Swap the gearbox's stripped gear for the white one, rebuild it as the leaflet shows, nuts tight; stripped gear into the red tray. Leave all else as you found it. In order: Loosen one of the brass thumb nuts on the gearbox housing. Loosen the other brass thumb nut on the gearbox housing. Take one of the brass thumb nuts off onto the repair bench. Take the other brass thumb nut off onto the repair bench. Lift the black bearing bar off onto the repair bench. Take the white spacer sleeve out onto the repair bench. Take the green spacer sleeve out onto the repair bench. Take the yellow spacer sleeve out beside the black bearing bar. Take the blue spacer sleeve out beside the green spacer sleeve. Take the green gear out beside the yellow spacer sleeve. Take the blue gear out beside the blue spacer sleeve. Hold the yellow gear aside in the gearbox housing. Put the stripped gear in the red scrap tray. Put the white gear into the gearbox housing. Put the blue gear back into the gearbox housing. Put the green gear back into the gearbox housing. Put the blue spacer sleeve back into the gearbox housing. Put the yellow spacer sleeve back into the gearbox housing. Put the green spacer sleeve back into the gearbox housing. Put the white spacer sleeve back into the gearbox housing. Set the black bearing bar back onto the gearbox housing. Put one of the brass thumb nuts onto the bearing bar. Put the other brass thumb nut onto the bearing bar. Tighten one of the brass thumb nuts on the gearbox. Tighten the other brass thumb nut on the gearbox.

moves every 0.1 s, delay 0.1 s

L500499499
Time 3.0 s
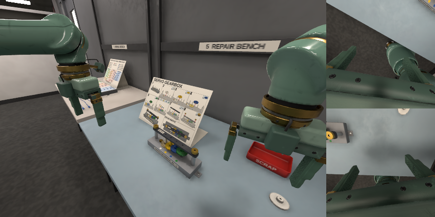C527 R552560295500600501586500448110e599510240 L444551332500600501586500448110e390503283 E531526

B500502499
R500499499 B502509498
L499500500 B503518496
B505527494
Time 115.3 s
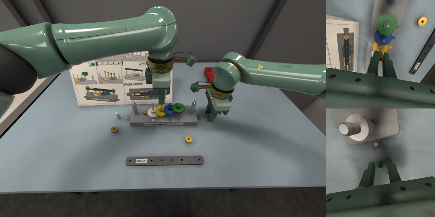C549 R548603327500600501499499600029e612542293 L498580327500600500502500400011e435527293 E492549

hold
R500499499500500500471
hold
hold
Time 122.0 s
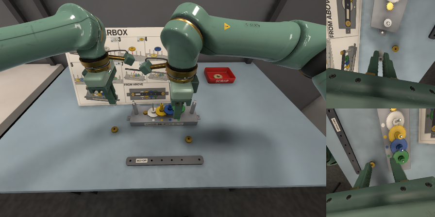C549 R510576310499600501498499600044e583529308 L457576326501600499502499400011e401528282 E492549

R486506450 L549491501
R487514453 L551497500
R490527464 L550501500
R494537477 L547504500
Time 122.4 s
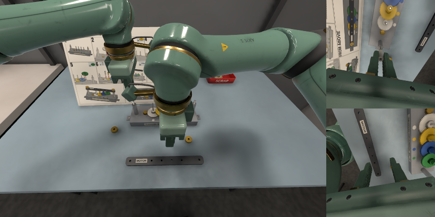C549 R504579289499600501498499600044e573532310 L477570326500600499502499400011e417522288 E492549

R497534489 L531509501
R499524495 L515514500
R499512498 L503510500
hold
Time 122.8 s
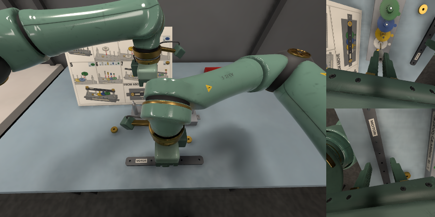C549 R503592283499600500498500600044e569541311 L490574327500600499502499400011e428523291 E492549

L500500499
hold
R500501500
R500511500 L500501500
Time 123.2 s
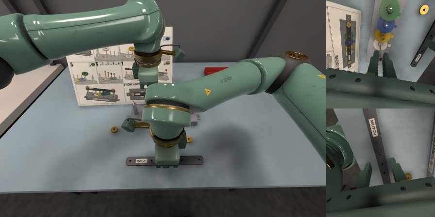C549 R503593283499600500498500600044e569542311 L491575327501600499502499400011e428524292 E492549

R500521500 L500503500
R500523500 L501505499
R500520499 L500505499
R500511499 L500504499
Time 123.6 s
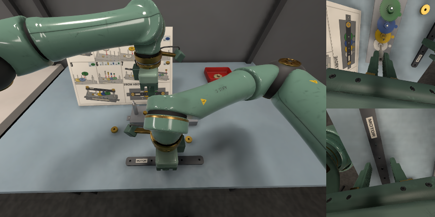C549 R503599283499600500498500600044e570546311 L491576327501600499502499400011e428525292 E492549

L500503499
R500500500
hold
R500499499500501500460
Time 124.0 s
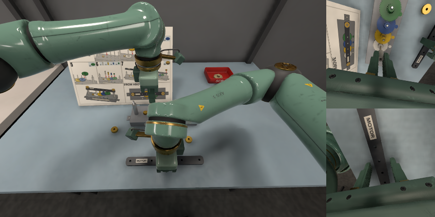C549 R503603283499600500498500600044e570548310 L491578327500600499502499400011e428526292 E492549

R500499499500501500460
R500500499500500500465
hold
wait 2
L501507500
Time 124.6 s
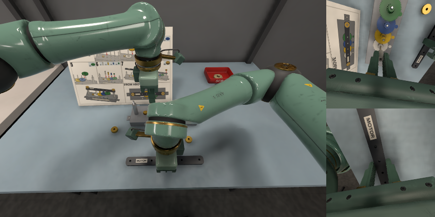C549 R502603283499600500499500600025e570548310 L491578327500600499502499400011e428526292 E492549

L501514500
L500518499
L500517499
L501514499
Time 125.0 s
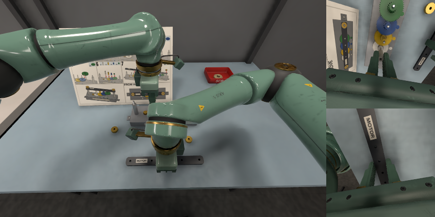C549 R503603283499600500499500600025e570548311 L491582327500600499502499400011e428529292 E492549

L501509499
L501505499
R500498500 L501501499500499500514
R500491500
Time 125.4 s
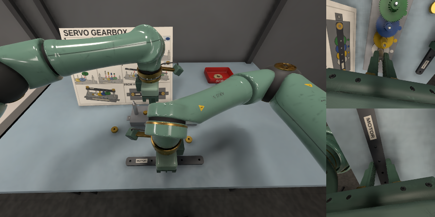C549 R503603283499600500499500600025e570548311 L491587327500600499502499400011e427532293 E492549

R500481500 L500499500
R500467499 L500490500
R500456499 L498480499
R500451500 L489474495
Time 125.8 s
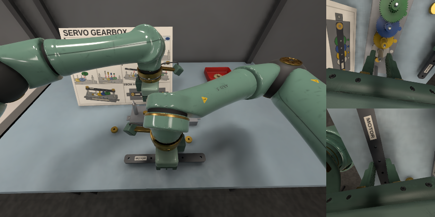C549 R503596283499600500499500600025e570544311 L491586327500600499503499400025e428531292 E492549

R500452504 L478474490501500500517
R499461518 L467483485
R499472534 L458493481
R500486544 L454499480
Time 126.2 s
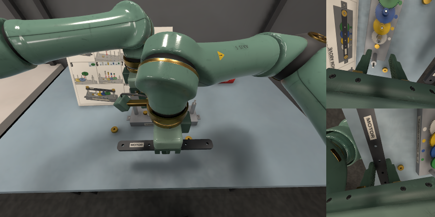C549 R503576286499600500499500600025e570531311 L482577323501600501503501400042e418525289 E492549

R500495549 L454501480
R500499551 L456508480
R500500551 L459516481e464516479
R500501549 L470528486
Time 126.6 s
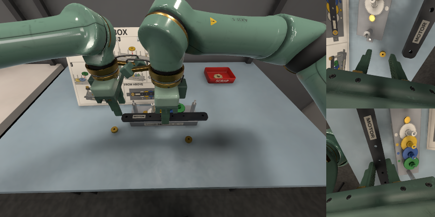C549 R502573306499600499499501600025e574527309 L463578315501600501503501400042e399526280 E492549

R500502545 L482536492
R500506533 L492533496499501501500
R500509519 L497523498
R500507507 L500511499
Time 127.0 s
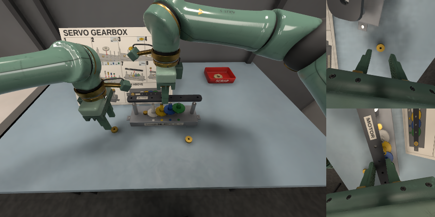C549 R502574324499600499499501600025e573526309 L454591310500600500502500400042e392535275 E492549

R501503501501500500500
L500499499
hold
L500501499
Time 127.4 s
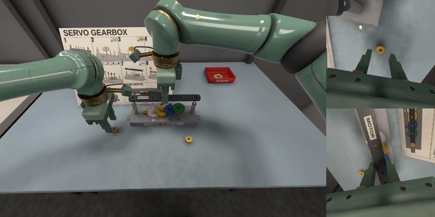C549 R502576326499600500499500600025e573527310 L454594310500600500502500400042e391537276 E492549

R499501499 L500510500
R499503499 L500520500
R500504500 L501523499
R500504500 L501519499
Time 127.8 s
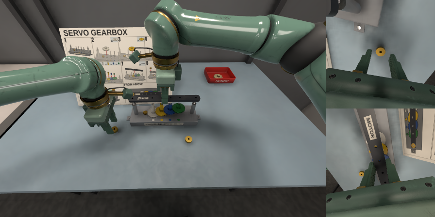C549 R502577326499600500499500600025e573528310 L454598311500600499502499400042e392540276 E492549

R500503499 L500510499
R500502499 L500503499
R500501499
hold
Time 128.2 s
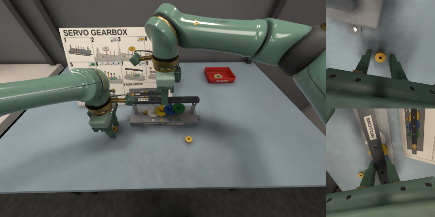C549 R502578326499600500499500600025e573529310 L454604310500600499502499400042e392544276 E492549

hold
L500499500500500500460
L500499500500500500460
L500499500500500500467
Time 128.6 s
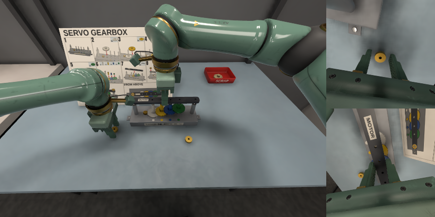C549 R502579326499600500499500600025e573529310 L454604310500600499502499400042e392544276 E492549

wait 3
L500500499
hold
hold
R500503499
R500507499
R501507499
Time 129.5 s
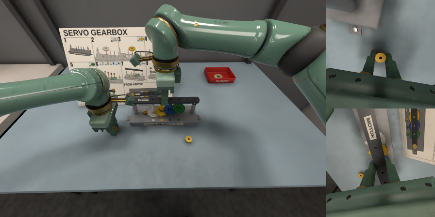C549 R502579326499600500499500600025e573529310 L454604311500600499502499400023e392544276 E492549

R500505500
R500503500
R500501499500500500515
hold
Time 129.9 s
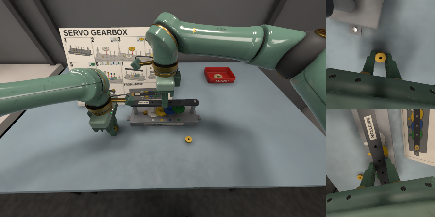C549 R502582326499600500499500600025e573531310 L454604311500600499502499400023e392544276 E492549

hold
hold
R500498500
R501490499
R504483495
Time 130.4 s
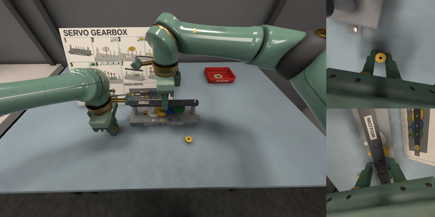C549 R502582326499600500499500600040e573531310 L454604311500600499502499400023e392544276 E492549

R514484483
R524490471
R530496464
R531500461
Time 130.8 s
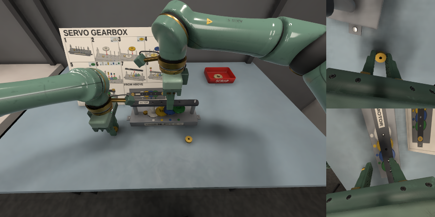C549 R508576320499600501499499600040e579528309 L454604311500600499502499400023e392544276 E492549

R531507462
R529516465
R521528475
R512536485
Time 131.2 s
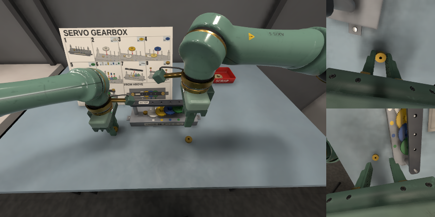C549 R520579305499600501499499600040e593531304 L454604311500600499502499400023e392544276 E492549

R505532492
R502523496
R501511499
hold
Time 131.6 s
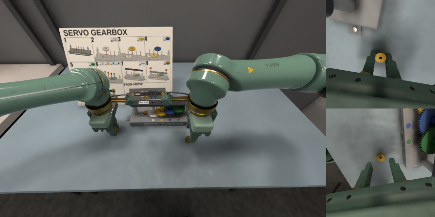C549 R524592301499600501499499600040e596539303 L454604310500600499502499400023e392544276 E492549

R500500499
hold
R500501499
R499510500
R499520500
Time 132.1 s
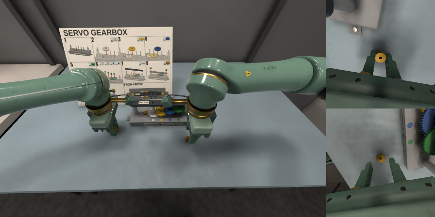C549 R524593301499600501499499600040e596540303 L454604311500600499502499400023e392544276 E492549

R500523500
R500519499
R500511499
hold
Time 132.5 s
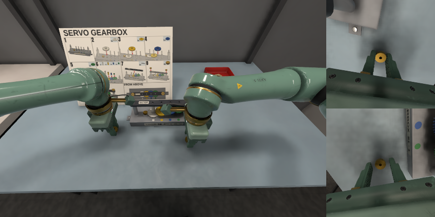C549 R523602301499600500499500600040e596545303 L454604310500600499502499400023e392544276 E492549

hold
R500499500500500500460
hold
hold
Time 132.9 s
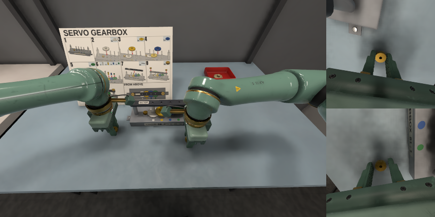C549 R523603301499600500499500600035e596546303 L454604311500600499502499400023e392544276 E492549

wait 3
R500497499
R501495500
R501494500
R500493500
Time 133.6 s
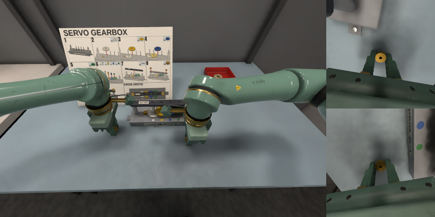C549 R523602301499600500499500600024e596545303 L454604311500600499502499400023e392544276 E492549

R500490499
R500488499500496500500
R500486499500477500500
R500485500500457500500
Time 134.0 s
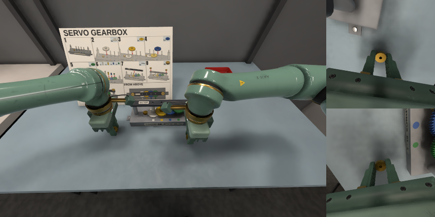C549 R524598301499600500497500600024e596543303 L454604311500600499502499400023e392544276 E492549

R500484500500448500500e499475500
R500482500500447500500e500473499
R500481499500446500500
R500481499500446500500 L500498499
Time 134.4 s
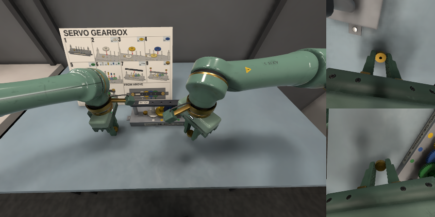C549 R524592301499600500433499574024e596534303 L454604311500600499502499400023e392544276 E492549

R500482500500446500500 L500494499
R500482500500446501500 L500487500500496500500
R500482501500446501500 L500478500500477500500
R501481502500446500500 L500471499500458500500
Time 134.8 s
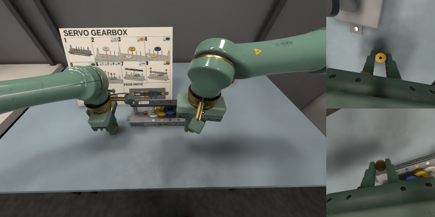C549 R524584301500600500400500503024e596525302 L454601311500600499504499400023e392542276 E492549

R501482504500446500500 L500466499500448500500
R501484507500445501500 L501462500500446500500
R503487511500445501500 L503461502499446500500
R504489513501446500500 L507463505499446500500
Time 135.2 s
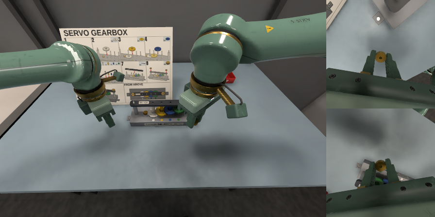C549 R524577303499600500429500429024e596518300 L454587311500600500568500427023e392527275 E492549

R503491515501446500500 L514470511500446500500
R503494515500446500500 L522478517500447501500
R504497517500445500500 L528488522500447500500
R505499517501445500500 L530496523501446500500
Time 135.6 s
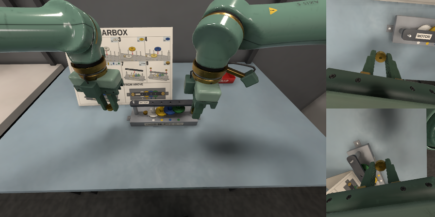C549 R525573309500600500502500400024e597514299 L460575315500600499600500498023e401511277 E492549

R504499517501445500500e499492497 L527501521501446500500
R504499517500445500500 L523502518501450500500
R503499517500446500500 L515506512501468500500
R504499516500446500500 L508508506
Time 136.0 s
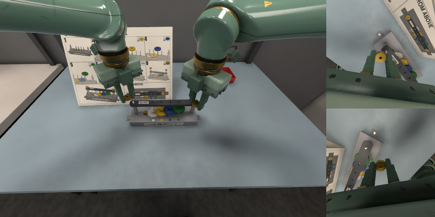C549 R527573316500600501574501433024e596511297 L472574325500600499572500569023e417504281 E492549

R503499516501445500500 L502506502
R503500515501449500500
R503501512501468500500 L500500499
R503503509500488500500 L500499499500500500500
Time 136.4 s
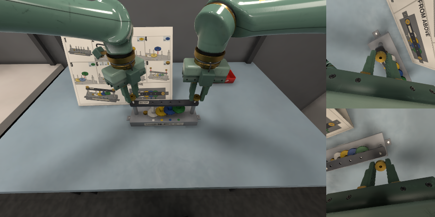C549 R528573323499600501600501505024e596510297 L474576327500600500565500576023e419504282 E492549

R502504507 L500499499
R501505504
R500504501
R500503500
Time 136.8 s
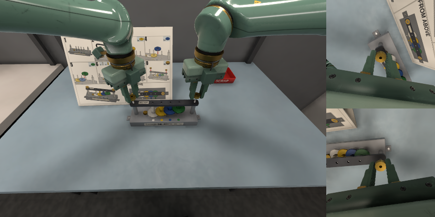C549 R529575327499600500599501515024e595511298 L474576326500600500565500576023e419504282 E492549

hold
hold
hold
R500501499 L500502499
R500503499 L500504499
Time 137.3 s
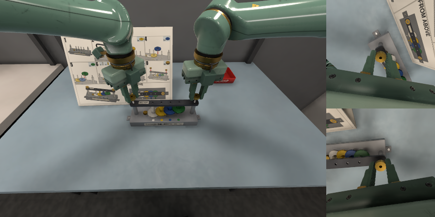C549 R529576327499600501599501515024e595512298 L474576326500600500565500576023e419504282 E492549

R500504499 L500505499
R500504499 L500504499
R500504499 L500503499
R500504499 L500503500
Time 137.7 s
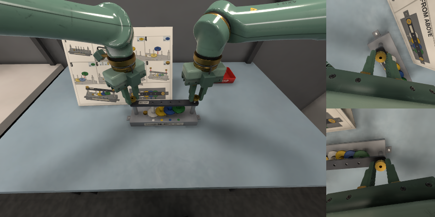C549 R529578327499600501599501515024e595513299 L474578326500600500565500576023e419505283 E492549

R500503499 L500503500
R500502499500503500500 L500502499500504500500
R500501499500523500500 L499502500500523500500
R500500499500544500500 L500502500500544500500
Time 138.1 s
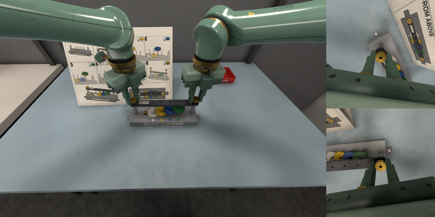C549 R529579327499600501599501514024e595514299 L474579326501600500566500575023e419506283 E492549

R500500499500554500500 L500502500500554500500
R500500499500556500500 L500502500500556500500
R500500499500555500500 L500502500500556500500
R500500499500556500500 L500502500500556499500
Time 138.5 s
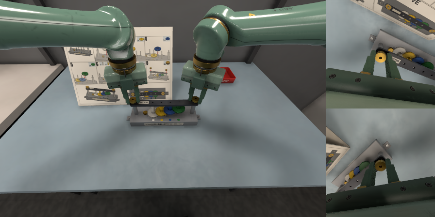C549 R529579327499600501583501445024e596515299 L474579326500600500599500513023e416514285 E492549

R500500499500556500500e499502501 L500502500500556499500
R500500499499555500500 L500502500500556500500
R499501499500555500500 L501502500500557500500
R500501499500556500500 L501502500500557499500
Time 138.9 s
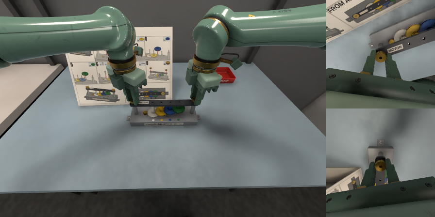C549 R529579327500600501516501401024e596517300 L474579326500600500577500436023e413522287 E492549

R499501499500556500500 L501501499500557499500
R499501499500556500500 L501501499500556500500
R499501499500556501500 L501501499500556500500
R499501499500556501500 L501501499500556500500
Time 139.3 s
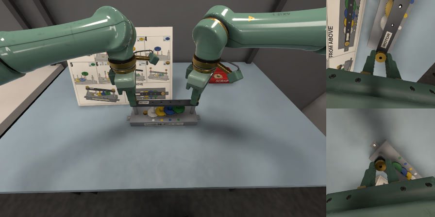C549 R529579327500600501438501422024e597520300 L473579326500600500504500400023e413531288 E492549

R499501499500556500500 L501501499499557500500e503525502
R499501499500555500500 L501501499499557500500
R499501499500555501500 L501501499500556499500
R500501499500556500500 L501501499500556499500
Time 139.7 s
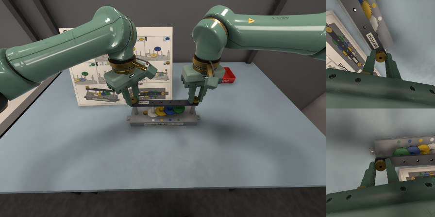C549 R529579327500600501400500493024e597523301 L473580326500600499429499429023e414540289 E492549

R499501499500556500500 L501501499500557500500
R499501499500556500500 L500501499500557500500
R500501499500555500500e500507501 L500501499500556499500e502509500
R500501499500555500500 L500501499500556499500e500501500
